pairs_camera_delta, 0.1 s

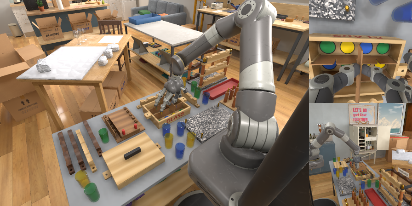R 105 -4 1078, -11 80 59, -83 26 -50, 0, tips 0 -12 175, 30 95 176, 0 9 177, -30 94 176. Base. Camera 784, -3 -79 -62

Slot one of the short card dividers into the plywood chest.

position x=+0 y=+6 z=+3 rotation rx=+0.1 ry=-0.2 rz=+0.0 thumb thumb_x=+0 thumb_y=+15 thumb_z=-7 index index_x=+0 index_y=+1 index_z=+0 middle middle_x=+0 middle_y=-23 middle_z=-12 ring ring_x=+0 ring_y=+0 ring_z=+0 | base forward=+0 left=+0 turn_left=+0.0
